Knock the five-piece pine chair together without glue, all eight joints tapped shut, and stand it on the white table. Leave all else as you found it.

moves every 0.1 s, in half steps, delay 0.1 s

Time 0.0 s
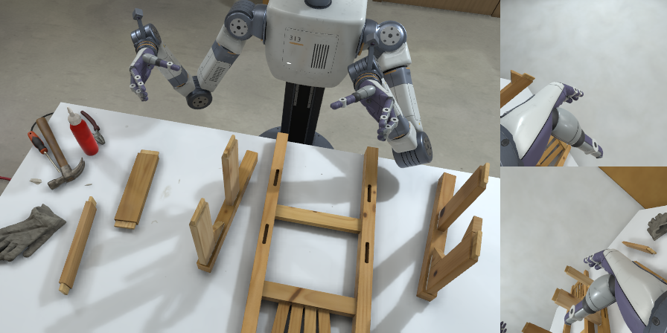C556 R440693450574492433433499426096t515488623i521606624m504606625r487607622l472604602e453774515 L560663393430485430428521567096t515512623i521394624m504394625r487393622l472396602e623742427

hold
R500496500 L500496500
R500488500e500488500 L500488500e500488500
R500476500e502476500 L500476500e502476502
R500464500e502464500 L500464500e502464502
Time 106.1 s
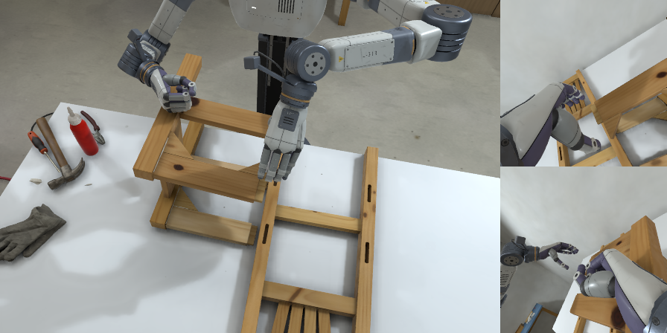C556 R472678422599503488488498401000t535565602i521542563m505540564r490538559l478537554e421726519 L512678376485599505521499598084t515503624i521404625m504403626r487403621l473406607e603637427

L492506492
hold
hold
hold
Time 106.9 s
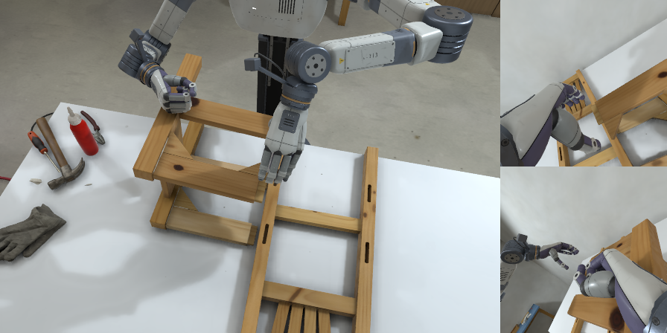C556 R472678421599504488488497401000t535565602i521542563m505540564r490538559l478537554e420725519 L512678375485599505521498598084t515503624i521404625m504403626r487403621l473406607e603637427

R486442499
R484422501
R484418503
R486430503500500498500
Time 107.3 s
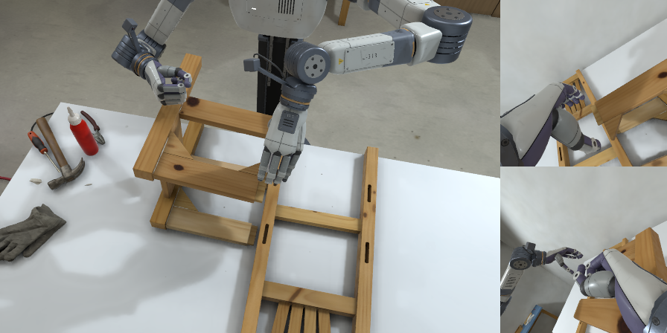C556 R470668421599503488488498401000t535565602i521542563m505540564r490538559l478537554e416722514 L512678375485599505521498598084t515503624i521404625m504403626r487403621l473406607e603637427

R490448502
R494472500
R498490500
hold
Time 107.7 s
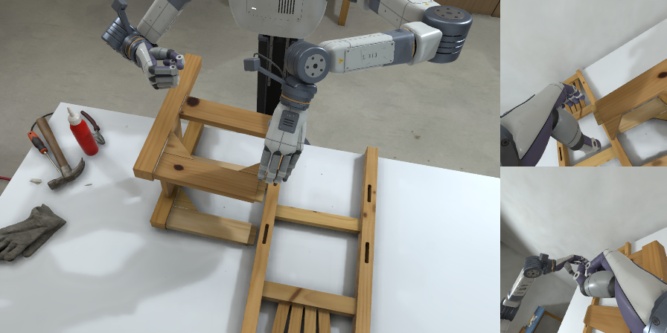C556 R468657422599502488488498401000t535565602i521542563m505540564r490538559l478537554e411716509 L512678375485599505521498598084t515503624i521404625m504403626r487403621l473406607e603637427

hold
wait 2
R500500502
hold
hold
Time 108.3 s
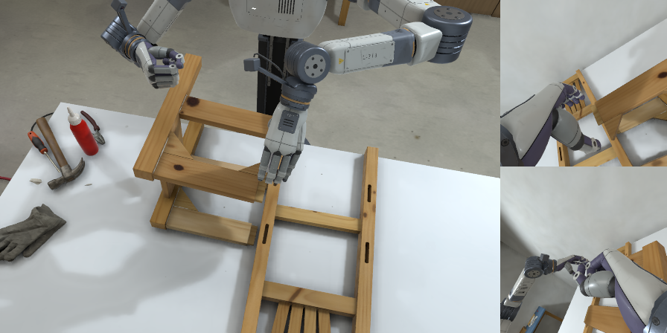C556 R468657422599502488488498401000t535565602i521542563m505540564r490538559l478537554e411716509 L512678375485599505521498598084t515503624i521404625m504403626r487403621l473406607e603637427

hold
Rt500499501i500498504
Rt499486512i499493524m500498512r500498505l500500501
Rt497460523i500512553m499510540r500496524l501496513
Rt487438521i502550558m499541557r497525557l499507541
Rt487441510i503565539m498565547r496562558l494541553
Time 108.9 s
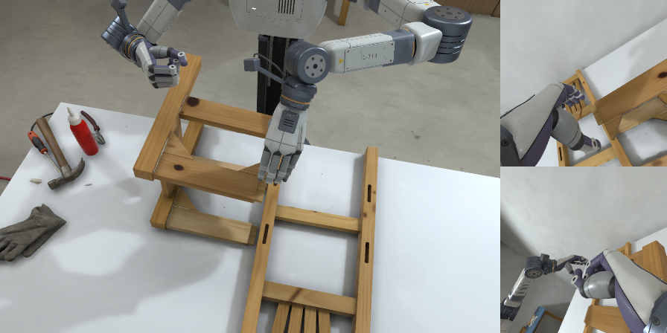C556 R468657422599502488488498401000t535550615i520535587m506538579r491535566l478536557e411716509 L512678375485599505521498598084t515503624i521404625m504403626r487403621l473406607e603637427

Rt486459499i500555509m499557522r497565537l493571533
Rt490479496r500544508l495561507
Rm500511499r501520498l499530493
Rr500511498l500509496
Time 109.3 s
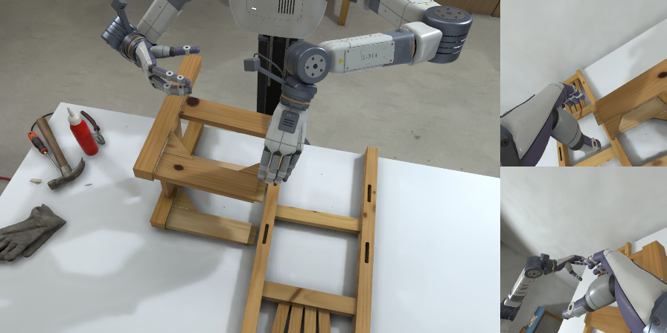C556 R468657422599502488488498401096t519491624i521603625m504602626r487596623l472595606e411716509 L512678375485599505521498598084t515503624i521404625m504403626r487403621l473406607e603637427

Rm500502500
hold
hold
B500504500
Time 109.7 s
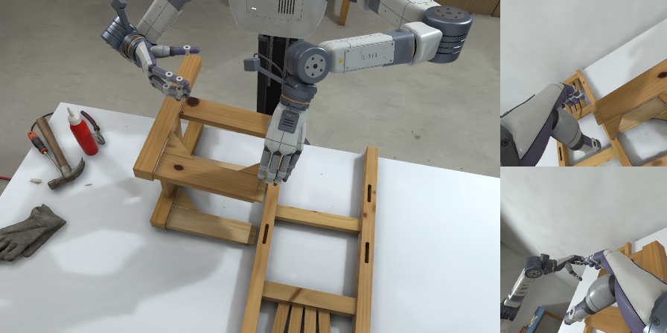C556 R468657422599502488488498401096t515488623i521605624m504606625r487607621l472604602e411716509 L512678375485599505521498598084t515503624i521404625m504403626r487403621l473406607e603637427

B500515500
R504500500 B500530500
B500541500
B499542500
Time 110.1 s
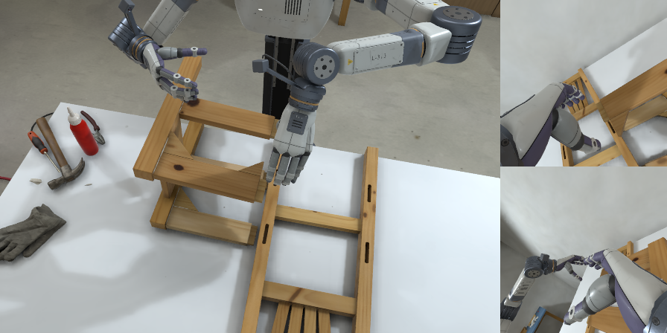C556 R474657420599502488488498401096t515488623i521605624m504606625r487607621l472604602e418716508 L519678374485599505521498598084t515503624i521404625m504403626r487403621l473406607e609637425

B499532500
B501516500
hold
hold
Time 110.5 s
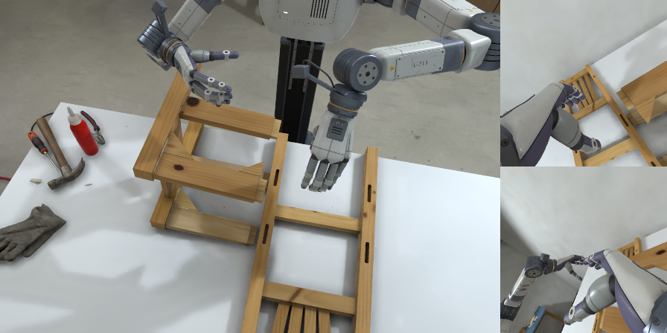C556 R490656417599503488489498401096t515488623i521605624m504606625r487607621l472604602e432717505 L534678371484599505521498598084t515503624i521404625m504403626r487403621l473406607e623637422

hold
hold
hold
hold
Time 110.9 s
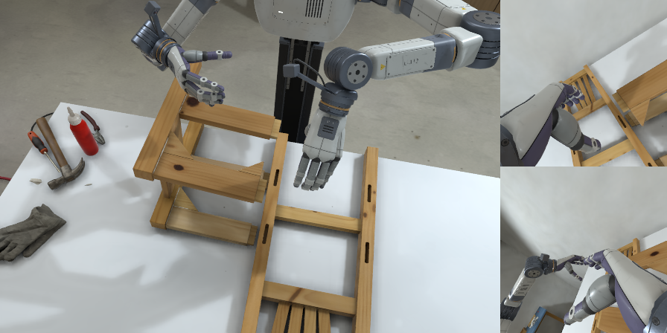C556 R487657418599502488488498401096t515488623i521605624m504606625r487607621l472604602e431717505 L531678371485599505521498598084t515503624i521404625m504403626r487403621l473406607e622637423

hold
hold
hold
hold
